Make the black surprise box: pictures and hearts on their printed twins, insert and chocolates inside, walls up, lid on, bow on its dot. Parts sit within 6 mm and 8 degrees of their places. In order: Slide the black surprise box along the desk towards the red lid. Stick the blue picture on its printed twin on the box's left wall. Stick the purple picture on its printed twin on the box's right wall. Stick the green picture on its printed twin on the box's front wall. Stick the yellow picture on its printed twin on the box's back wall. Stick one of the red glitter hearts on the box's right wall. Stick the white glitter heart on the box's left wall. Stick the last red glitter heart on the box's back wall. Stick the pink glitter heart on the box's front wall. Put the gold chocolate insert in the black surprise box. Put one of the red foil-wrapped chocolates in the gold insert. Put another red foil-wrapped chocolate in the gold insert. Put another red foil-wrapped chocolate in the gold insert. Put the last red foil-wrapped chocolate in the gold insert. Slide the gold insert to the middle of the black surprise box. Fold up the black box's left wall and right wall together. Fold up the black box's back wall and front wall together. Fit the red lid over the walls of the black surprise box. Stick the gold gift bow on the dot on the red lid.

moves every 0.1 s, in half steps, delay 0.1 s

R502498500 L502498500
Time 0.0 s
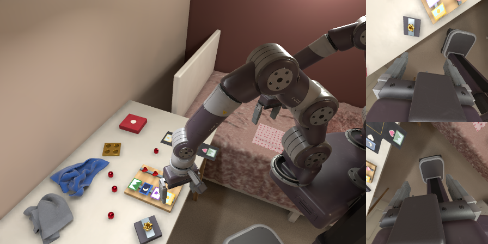C539 R599654454500600501590500544094e643547433 L508665360500600500590500544094e550552366

B504502503
B514505510
B529511521
B542516530
B551521536
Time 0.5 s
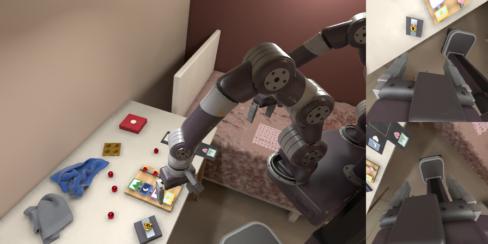C539 R585654460499600501587500550094e632547440 L500665360500600500586500550094e543553369

B555523540
B555523540
B551520537
B542517531
B531512523
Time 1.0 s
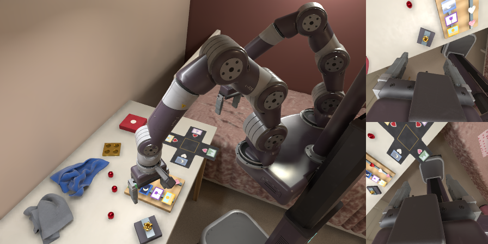C539 R552655470500600500580500560094e603547456 L482665360500600500579500561094e523552373

B517507512
hold
hold
hold
hold
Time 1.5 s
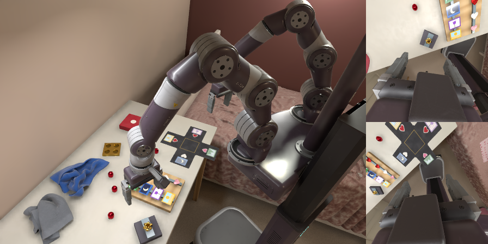C539 R551654469499600501579500561094e598547458 L481665359500600500578500562094e520552374

R496502504
hold
hold
hold
L506498502
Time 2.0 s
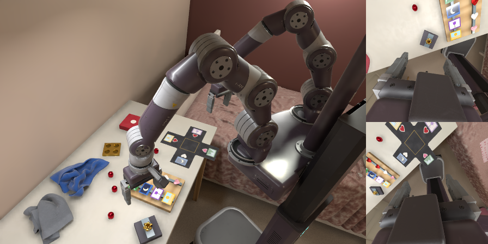C539 R550654470500600500579500561094e597547458 L480665360500600500579500562094e520552374

R502506502500496500500 L506506516500508500500
R502516506500490500500 L508514538500518500500
R502530512500480500500 L514528570500534500500
R502544518500470500500 L520540598500546500500
R502560524500460500500 L524548616500554500500
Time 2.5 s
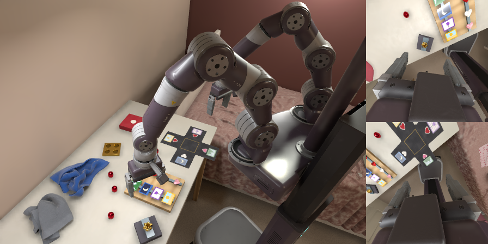C539 R550660472500600500570500571094e594550460 L483671373500600500590500543094e517554380

R500570528500454502500 L526550622500558500500
R500576528500450502500 L526550624502558500500
R502578528500448500500 L526552624502558500500
R502578528500448502500 L526552622502558502500
R502576528500448502500 L526552622504558502500
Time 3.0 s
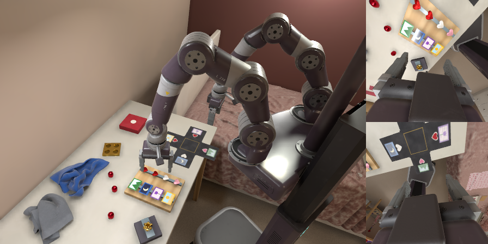C539 R549680479500600500532500595094e583563467 L488685404500600498600500493094e512562401

R502576530500448502500 L528552622504558500500
R502578530502448502500 L526552624502560500500
R502578528502450502500 L526550624502560500500
R500576528500450502500 L526550624502558500500
R500576526500452500500 L526552624502558500500
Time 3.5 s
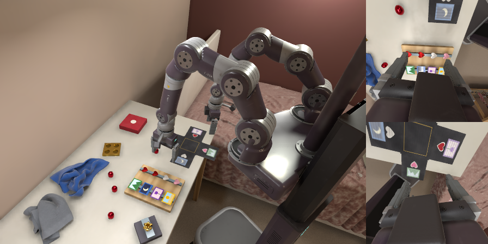C539 R549701487500600499487501599094e576580476 L494698436500600499583499444094e512575425

R502574524502456500500 L526552624504558500500
R502566518502466502500 L526554622504558500500
R502554512500476502500 L524556616502556500500
R502538508500486502500 L520556592502544500500
R502526504 L514552564504530500500
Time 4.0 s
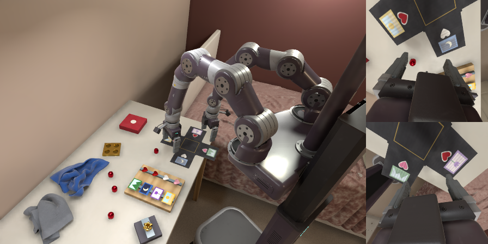C539 R549718491500600499459500591094e572595480 L500714466500600498545499411094e518592445

R502516500 L508540532504516500500
R500508498 L502524512
L502510502
hold
L502500500
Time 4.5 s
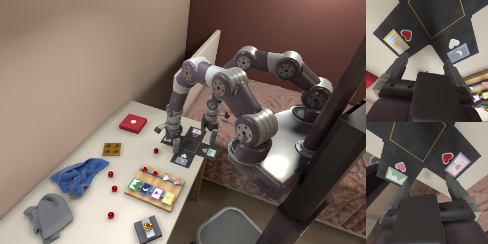C539 R549720491500600500459500591094e572597480 L501719469500600500541500409094e519598448

hold
hold
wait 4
R504498500 L504496498
hold
hold
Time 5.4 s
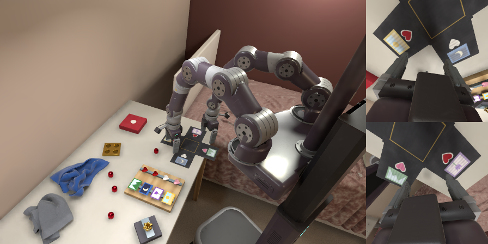C539 R549720491500600500459500591094e572597480 L501719469500600500541500409094e519598448

R502498498
hold
R504500498500500500460 L500498500500500500460
R510508500500498500460 L498506496500500502460
R514516502500498500460 L496516490500498502460
R512520502500500500462 L498520490500498500466
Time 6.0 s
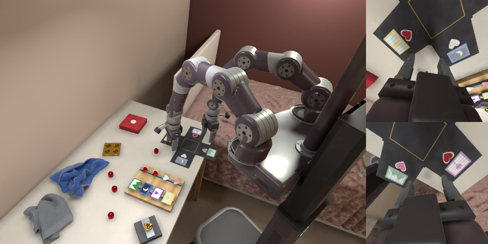C539 R551721491500600500459500591054e572598481 L500720469500600500541500409054e518600447

R506518500 L498518496
R502516498 L500516500
R502512498 L502512500
R502506500
L502500498
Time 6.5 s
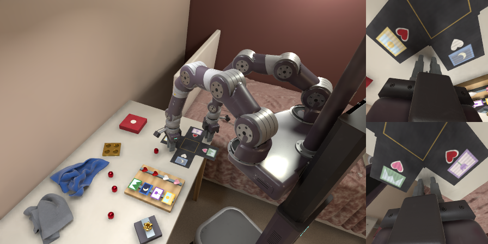C539 R551725491500600500459500591020e572602481 L500725468500600500542500409020e518603448

hold
hold
R502504500 L502504500
R502508500 L502508500
R500510498 L502510500
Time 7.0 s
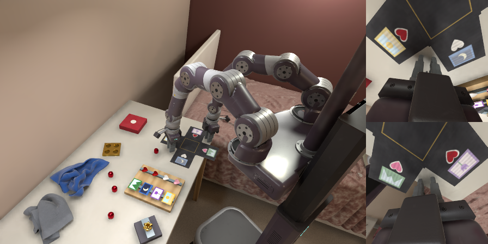C539 R552727492500600500459500591020e572603482 L500726468500600500542500409020e517604448

R498508498 L504508502
R496506496 L510506502
R490502496 L510500504
R478502502 L498500508
R466502512 L478500516
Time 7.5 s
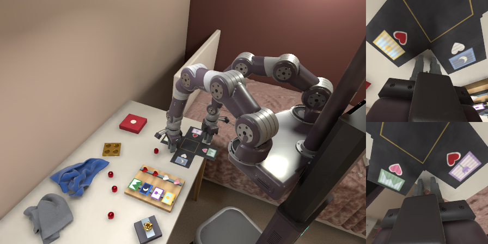C539 R550728491500600500459500591020e571605481 L501727469500600500542500409020e518606448

R450502520500498502500 L456502522
R440502526 L448502524
R442502526 L450502522500498502500
R462502518 L458500516500498502500
R484502512 L472498506
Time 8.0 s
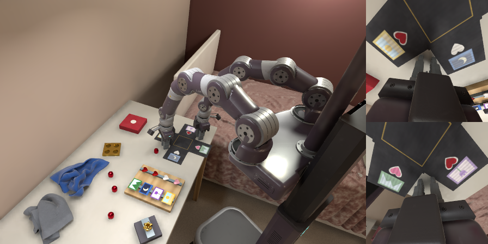C539 R538727497499600500458500591020e570610482 L490727475500600500542500409020e514611448

R502500506 L482496500
R508498502 L494496496
hold
hold
hold
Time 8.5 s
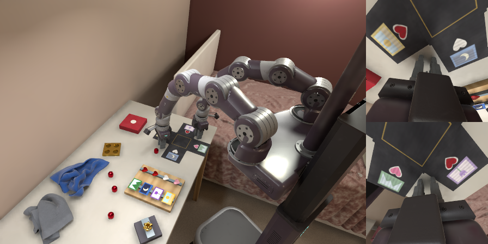C539 R538727498499600500458500591020e570609482 L487727474500600500543500410020e513611447

hold
hold
R502478500 L502476500
R502450500 L502452496500496500500
R502410500 L498422476500478500500
R504380498 L494410450500454500500
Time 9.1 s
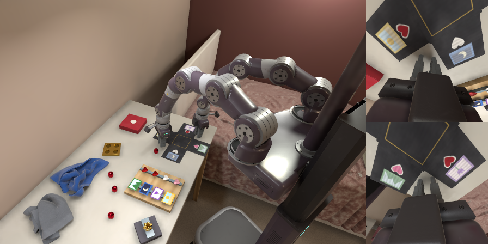C539 R538721498499600500458500591020e571600482 L487721474500600500545500411020e513602445

R502360498 L490434418500426500500
R502356498 L486470396500406500540
R502354500 L484492386500396500540
R508358502 L482496386500394500529
R538374508500508498500 L484496384498394498500
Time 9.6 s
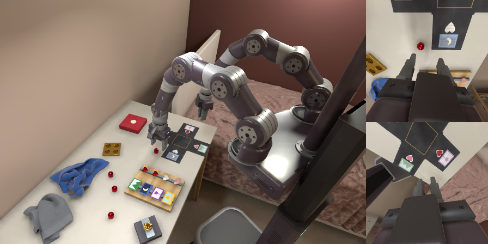C539 R538682498499600500458499591020e580571477 L483709448499600501596501473070e507589431

R574396514500518498500 L486496384498394498500
R608434522498528498500 L486496384498392500500
R632466528498534498500 L486496384500392502500
R642482530500538498500 L484496384500394502500
R644484528500538498500 L484498388498396500500
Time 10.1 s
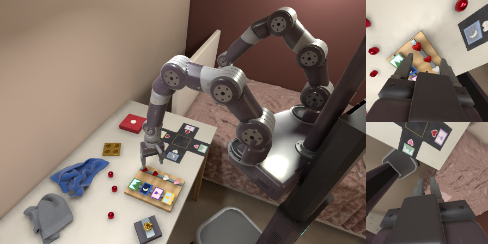C539 R562666503499600500478500598020e600553478 L479709421499600501583500555070e500585411

R644484528500538498500 L486506400498410500500
R642484528500538498500 L490516420498428500500
R630486526500534498500 L496522454500458500500
R612488524500530498500 L498520480500482500500
R582492518500522496500 L502512494
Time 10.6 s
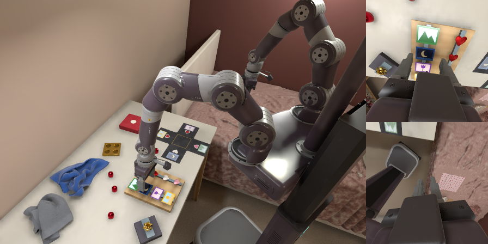C539 R598662510498600500512500599020e619546479 L476713402500600501536499593070e496589399

R552494510500514496500 L500504498498498502500
R526496504
hold
hold
hold
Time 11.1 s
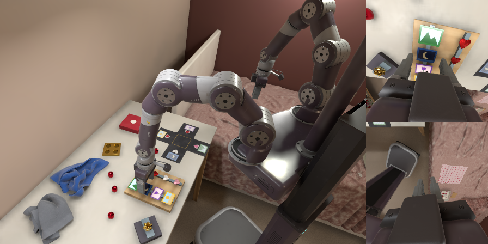C539 R605662512500600500518500598020e623545479 L476713401499600500535501594070e496589399

hold
hold
hold
L502506498
L502516498
L504526498
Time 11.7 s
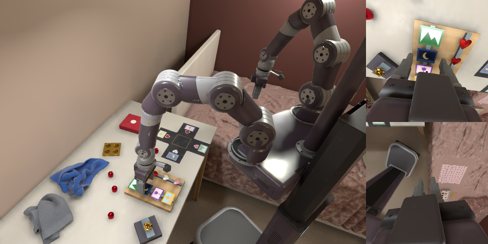C539 R605662512500600500518500598020e623545479 L476715401499600500535501594070e495591399

L504530498
L502522498
L502510498
L502502500
hold
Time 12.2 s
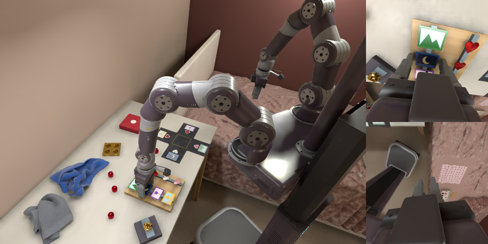C539 R605662512500600500518500598020e623545479 L476720401499600500535501594070e494596399

hold
L502498500500500500483
hold
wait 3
L502498498500500500497
hold
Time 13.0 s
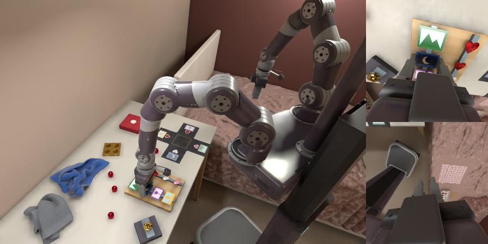C539 R605662512500600500518500598020e623545479 L476720401500600500535501594055e494596399

hold
L502476500500498500500
L506456510500492500500
L522448544500464500500
L540456582500434500500
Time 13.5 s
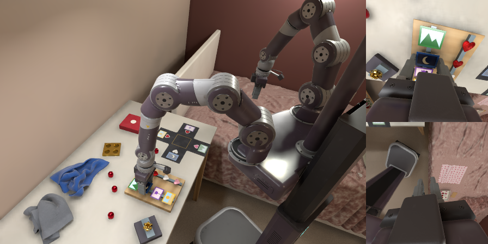C539 R605662512500600500518500598020e623545479 L477715403499600500530500595055e497589402

L554472612500410500500
L560488628502398500500
L564498632502394500500
L564500630502394500500
L562502630502394500500
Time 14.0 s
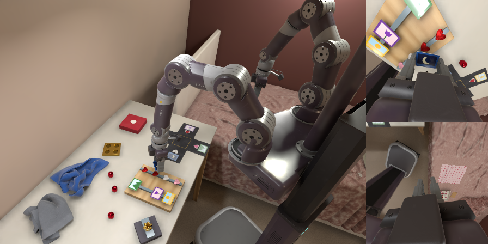C539 R605662512500600500518500598020e623545479 L490710433499600499449501586055e508586427

L560508624504398500500
L546532594504424500500
L530554558502454500500
L514552526502478498500
L506534508
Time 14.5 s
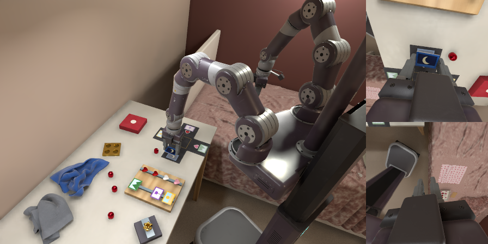C539 R605662512500600500518500598020e623545479 L502718457499600499407500536055e517595442

hold
L502504498
hold
hold
hold
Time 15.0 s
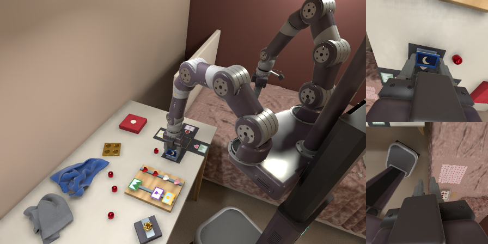C539 R605662512500600500518500598020e623545479 L502721457500600500406500535055e516597442

hold
L500498498
hold
L500498498
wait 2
L504518500
L508534502500502502500
L508530502
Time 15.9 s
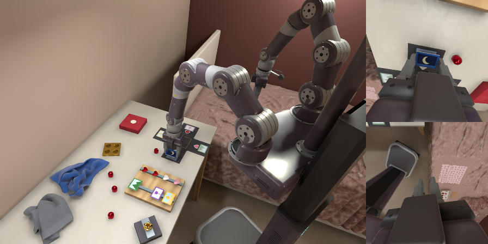C539 R605662512500600500518500598020e623545479 L502724457500600500406500535055e516601443

L504514500500502500505
hold
hold
L500492498
L500488498500500500460
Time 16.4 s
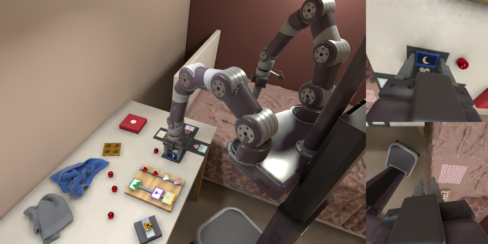C539 R605662512500600500518500598020e623545479 L503726457500600500407500536060e516602443

L500490498
hold
hold
hold
L502506500
L502512500
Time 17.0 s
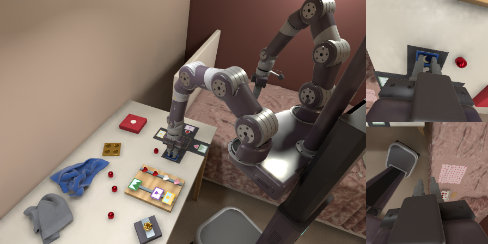C539 R605662512500600500518500598020e623545479 L502725457500600499407500536020e516602443

hold
L500504498
hold
hold
L500484498
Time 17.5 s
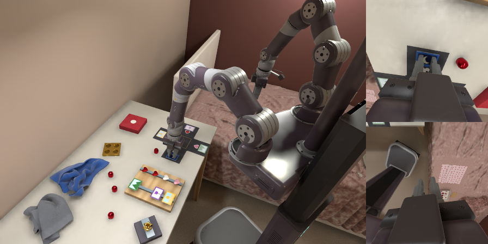C539 R605662512500600500518500598020e623545479 L503726457500600500407500536020e516602443

L500458494500504500500
L494426472500520500500
L488410440500542500540
L478434402500570500540
L472470372500592500532
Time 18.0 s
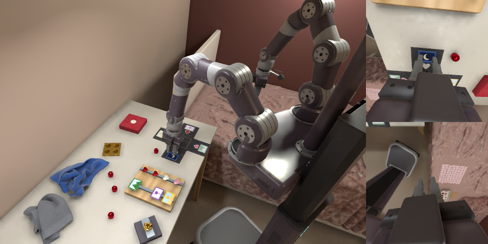C539 R605662512500600500518500598020e623545479 L501711449499600500416499555054e514586434

L468492358498604500500
L468494356498606500500
L468494356498606498500
L468496362498602498500
L472504378498590500500
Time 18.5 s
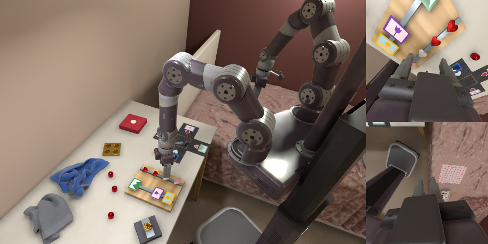C539 R605662512500600500518500598020e623545479 L493709413500600501492499600070e500583408

L476514402498572502500
R502500500 L484518442498542502500
L492518476498518500500
L498512494498504500500
hold
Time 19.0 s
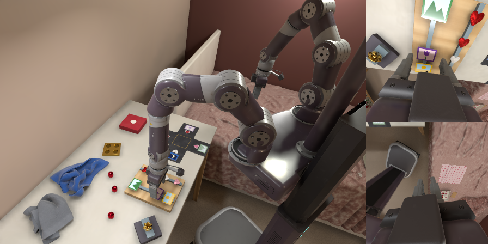C539 R605662512500600500518500598020e622545479 L489713396500600501535499594070e497587396

L502498500
hold
hold
hold
hold
